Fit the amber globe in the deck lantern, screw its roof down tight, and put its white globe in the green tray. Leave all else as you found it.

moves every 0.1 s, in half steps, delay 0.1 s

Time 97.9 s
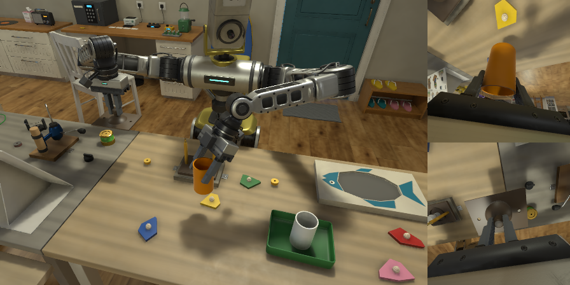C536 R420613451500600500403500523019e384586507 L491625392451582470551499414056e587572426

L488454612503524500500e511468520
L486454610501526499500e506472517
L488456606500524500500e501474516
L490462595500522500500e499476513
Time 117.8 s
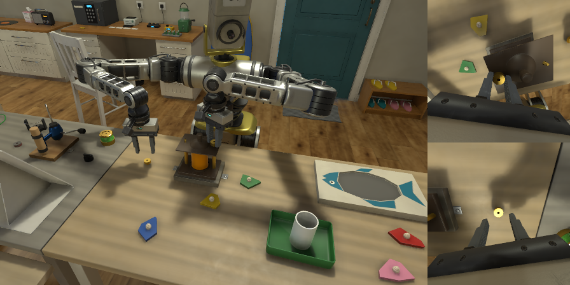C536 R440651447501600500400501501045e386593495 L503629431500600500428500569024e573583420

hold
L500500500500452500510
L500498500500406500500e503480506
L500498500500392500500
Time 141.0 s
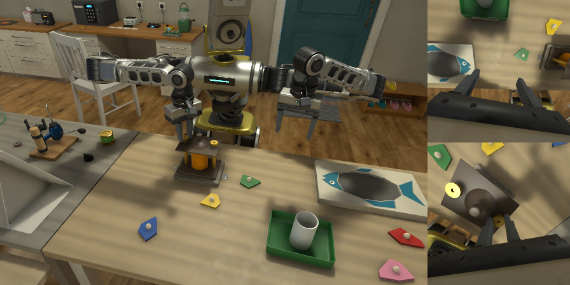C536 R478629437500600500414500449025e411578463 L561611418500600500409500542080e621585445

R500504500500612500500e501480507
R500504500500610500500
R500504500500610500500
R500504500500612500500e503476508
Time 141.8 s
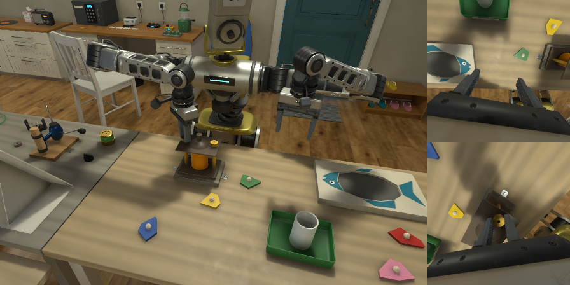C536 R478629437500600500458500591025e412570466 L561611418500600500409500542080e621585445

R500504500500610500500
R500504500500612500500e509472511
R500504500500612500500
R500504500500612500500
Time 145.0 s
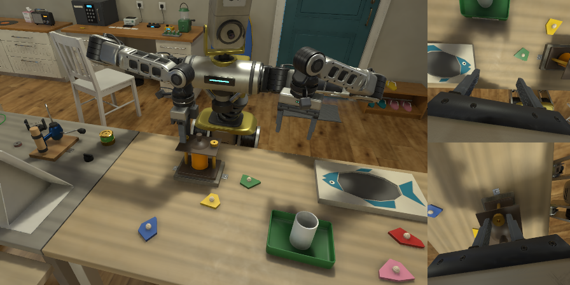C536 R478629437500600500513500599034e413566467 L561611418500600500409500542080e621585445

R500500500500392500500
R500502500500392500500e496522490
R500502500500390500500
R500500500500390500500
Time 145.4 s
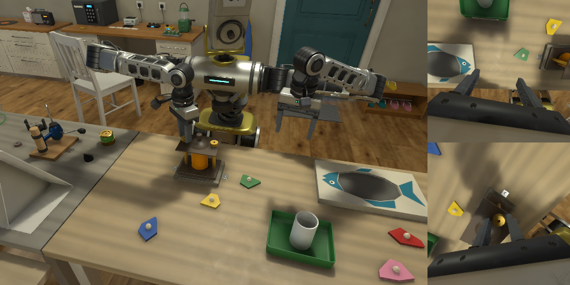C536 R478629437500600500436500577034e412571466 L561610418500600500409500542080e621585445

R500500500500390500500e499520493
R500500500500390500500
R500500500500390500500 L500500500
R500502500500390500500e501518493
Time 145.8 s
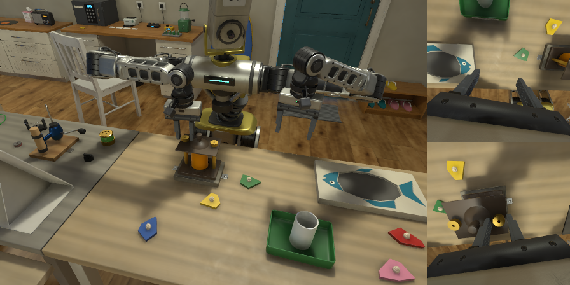C536 R478629437500600500400500503034e411576464 L561611418500600500409500542080e621585445

R500502500499392501500
R500502500499392501500
R500502500500406500466
R500502500500482500500e501500499
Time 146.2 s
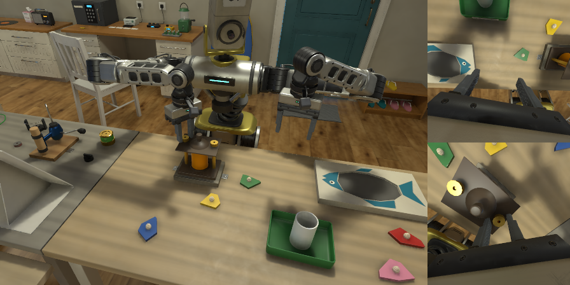C536 R478629437500600500430500428034e411581462 L561611418500600500409500542080e621585445

R500500500500564500500
R500500500500602500500
R500500500500610500500e501478507
R500500500500610500500
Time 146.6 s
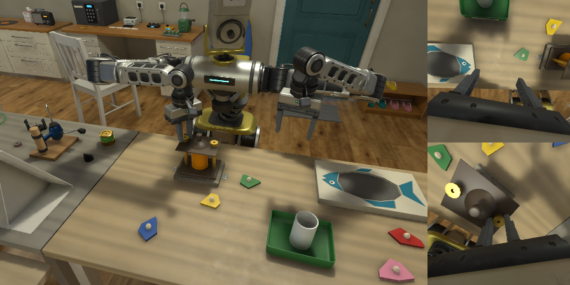C536 R478629437500600500414500449024e411580463 L561611418500600500409500542080e621585445

R500500500500610500500
R500500500500610500500e504478507
R501500501500610500500
R501500501500610500500
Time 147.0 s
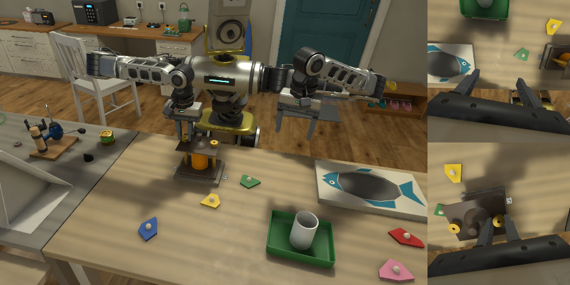C536 R478629437500600500404500530024e411575464 L561611418500600500409500542080e621585445

R501500501500610500500e504476507
R500500500500610500500
R500500500500610500500e504474510
R501500499500610500500
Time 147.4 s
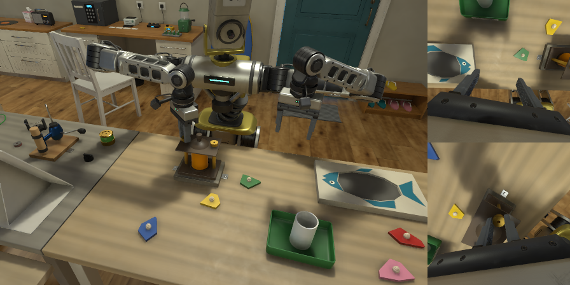C536 R478629437500600500458500591024e412570466 L561611418500600500409500542080e621585445

R503500500500610500500
R501500499499610499500e509474511
R500500500500610500500
R500500500500610500500
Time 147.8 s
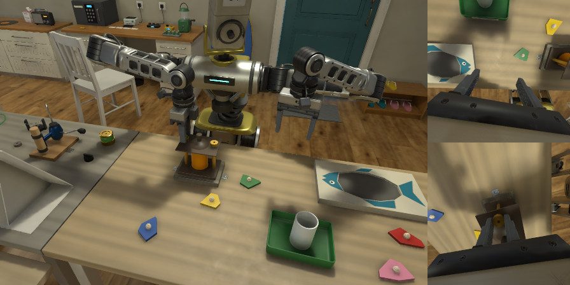C536 R478629437500600500540500592024e414565468 L561611418500600500409500542080e621585445

R500500500500608500500e513470513
R500500500500608500500
R501500501500610500500
R501500501500610500500
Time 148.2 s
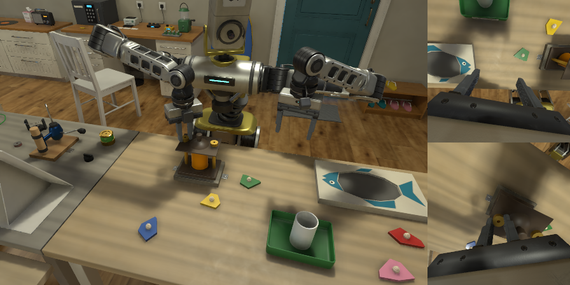C536 R478629437500600500595500533023e416558471 L561611418500600500409500542080e621585445

R501500501500610500500e520466514
R501500501500610500500
R501500501500610500500
R501500501500608500500e528466517
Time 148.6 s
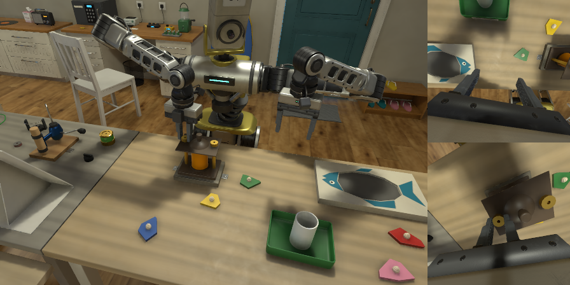C536 R478629437500600500587500451023e420552474 L561611418500600500409500542080e621585445

R501500501500602500500
R501500501500564500500
hold
R503500500
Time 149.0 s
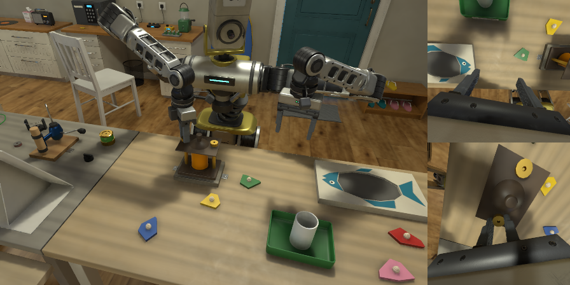C536 R478629437500600500537500407023e425546477 L561611418500600500409500542080e621585445

hold
R503500500500492500511
R503500500500454500500
R501498501501412499500
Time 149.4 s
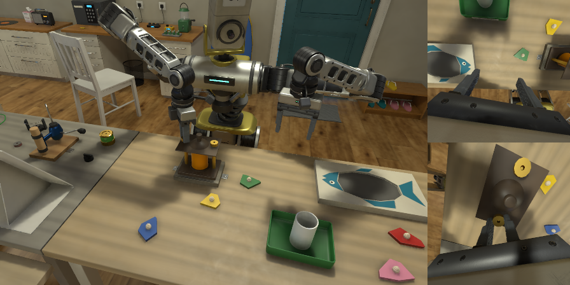C536 R478629437500600500537500407028e425546477 L561611418500600500409500542080e621585445

R499498499500392500500
R499498499500390500500
R500500500500390500500e482528487
R500500500500390500500
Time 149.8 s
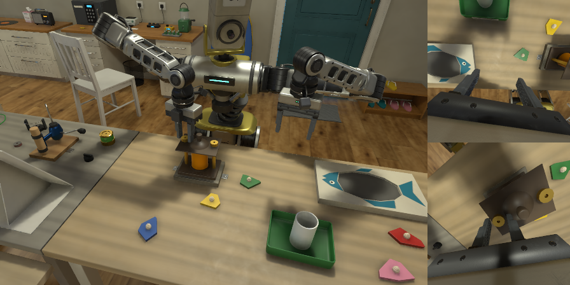C536 R478629437500600500590500457034e420553473 L561611418500600500409500542080e621585445

R500500500500392500500
R500500500500392500500
R500500500500390500500
R500500500500390500500e489524492
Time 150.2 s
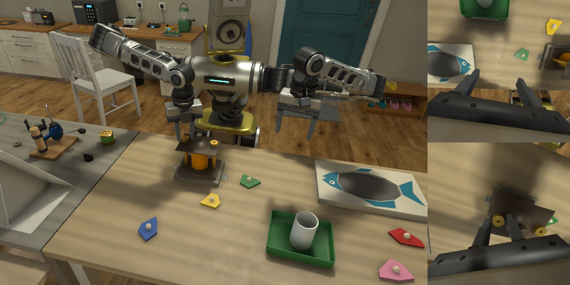C536 R478629437500600500593500538034e416559470 L561611418500600500409500542080e621585445

R500500500500390500500
R500500500500390500500
R500500500500392500500e490524490
R500500500500392500500
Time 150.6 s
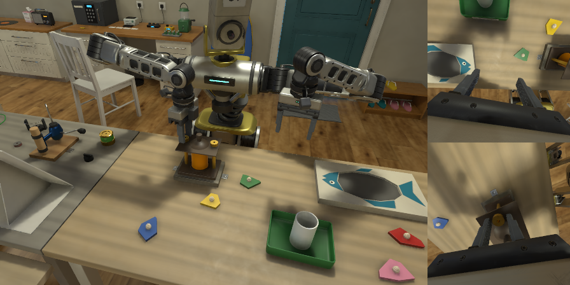C536 R478629437500600500533500594034e414566468 L561611418500600500409500542080e621585445

R500500500500390500500
R500502500500390500500e496520493
R500500500500390500500
R500500500500390500500
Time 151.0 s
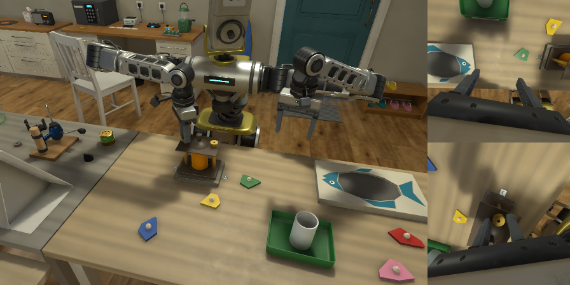C536 R478629437500600500453500588034e412570466 L561611418500600500409500542080e621585445

R500500500500390500500
R500500500501390501500e499518493
R500500500501392501500
R500500500500392500500
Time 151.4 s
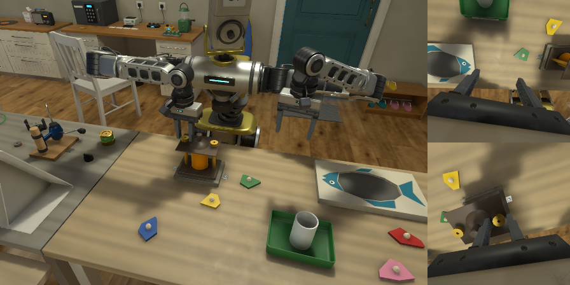C536 R478629437500600500403500524034e411576464 L561611418500600500409500542080e621585445

R500502500500390500500e499518493
R500502500500390500500
R503502500500390500500
R500504500500406500466
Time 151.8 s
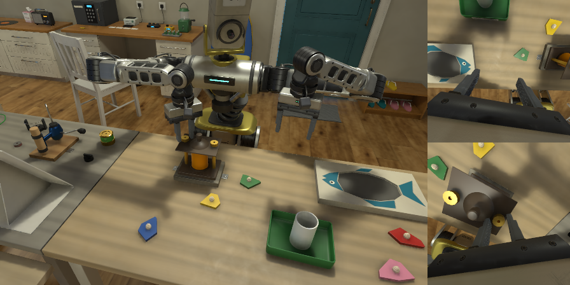C536 R478629437500600500417500444034e411580463 L561611418500600499409500542080e621584445

R500502500500482500500e499500501
R500500500500566500500
R500500500500604500500
R500500500500610500500e501478507
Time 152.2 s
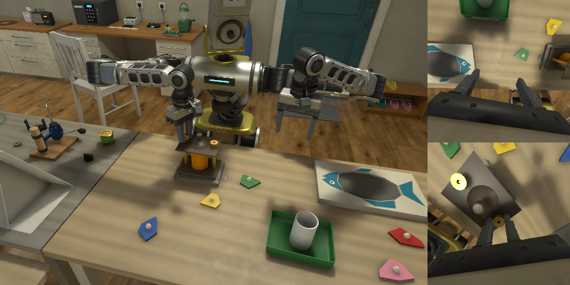C536 R478629437500600500426500432024e411581462 L561611418500600500409500542080e621585445

R501500501500610500500
R501500501500610500500
R501500501500608500500e501478507
R501500501500608500500
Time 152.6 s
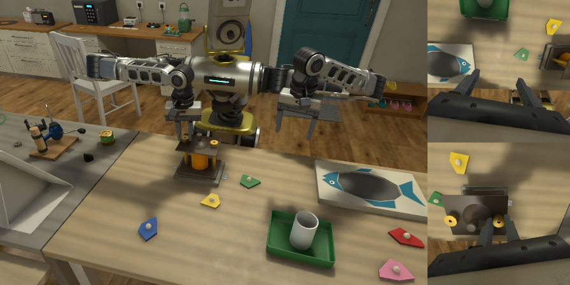C536 R478629437500600500400500510024e411577464 L561611418500600500409500542080e621585445

R501500501500610500500
R501500501500610500500e504476507
R501500501500610500500
R503500500500610500500
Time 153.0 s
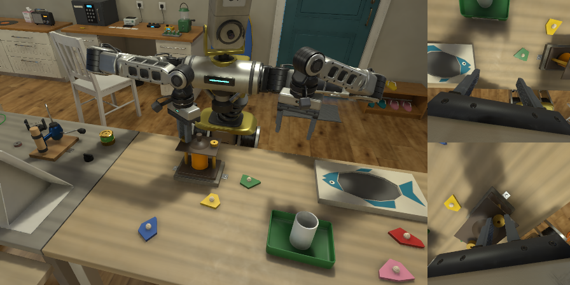C536 R478629437500600500440500580024e412572465 L561611418500600500409500542080e621585445

R503500500500610500500e504476510
R503500500499610499500
R503500500499610499500
R503500500499608499500e510472510
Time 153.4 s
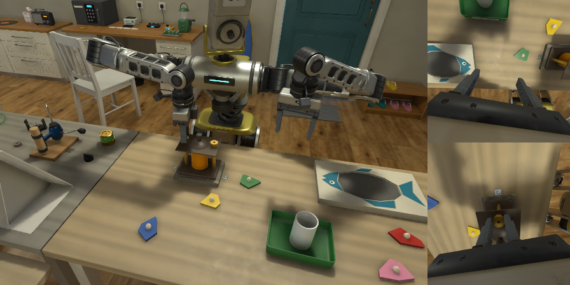C536 R478629437500600500520500598024e413567467 L561611418500600500409500542080e621585445

R503500500500610500500
R503500500500610500500
R501500499500610500500e513470513
R501500499500610500500
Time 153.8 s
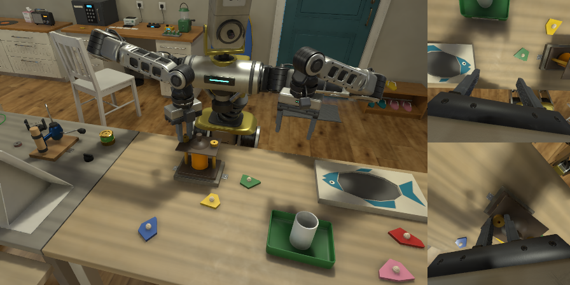C536 R478629437500600500586500551024e415561469 L561611418500600500409500542080e621585445

R501500499500610500500
R501500499500608500500
R501500499499608501500e523466517
R501500499499610501500
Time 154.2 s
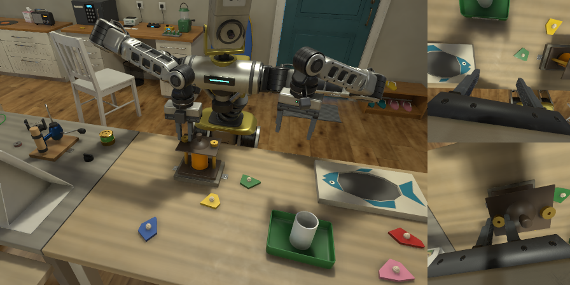C536 R478629438500600501596500471024e418555472 L561611418500600500409500542080e621585445

R501500499500610500500
R500500500500602500500
R499500499500564500500
R499500499500522500500
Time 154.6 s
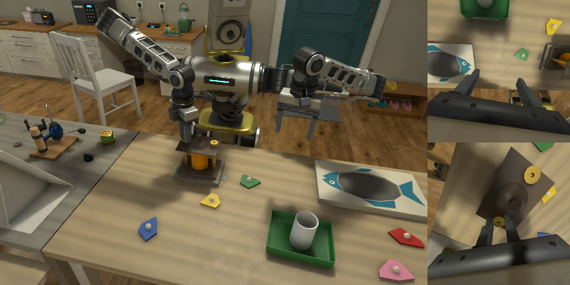C536 R478629437500600500545500410024e423548476 L561611418500600500409500542080e621585445

hold
hold
R500500500500454500510e491508494
R500498500500406500500
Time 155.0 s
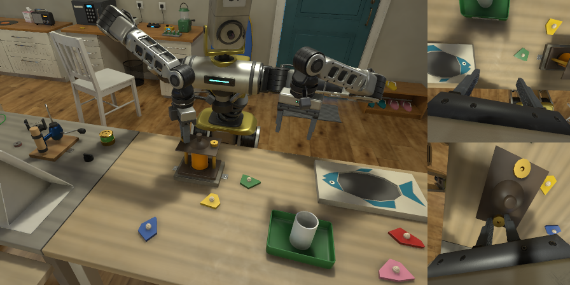C536 R478629437500600500535500407024e424547476 L561611418500600500409500542080e621585445

R500498500500390500500
R500498500500392500500
R500500500500392500500
R500500500500390500500e484528487
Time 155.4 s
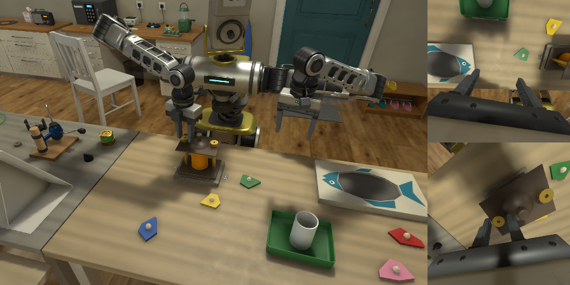C536 R478629437500600500590500457034e419554473 L561611418500600500409500542080e621585445

R500500500500390500500
R500500500500390500500
R500500500500390500500
R500500500500390500500e490524490
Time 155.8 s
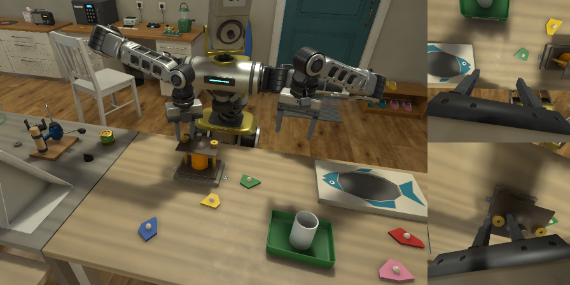C536 R478629437500600500592500538034e416560470 L561611418500600500409500542080e621585445

R500502500500392500500
R500500500500392500500
R500500500500390500500e491522492
R500500500500390500500
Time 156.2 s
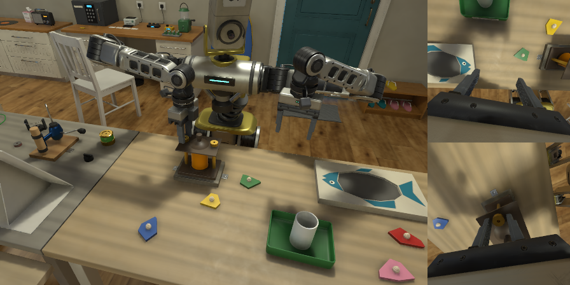C536 R478629437500600500534500594034e413566467 L561611418500600500409500542080e621585445

R500500500500390500500
R500500500500390500500
R500500500500390500500e496520493
R500502500500390500500
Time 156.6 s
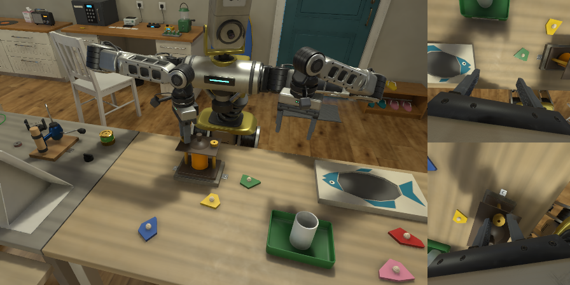C536 R478629437500600500453500588034e412572465 L561611418500600500409500542080e621585445

R500500500500392500500
R500500500501392501500e499518493
R500500500501390501500
R501500501500390500500
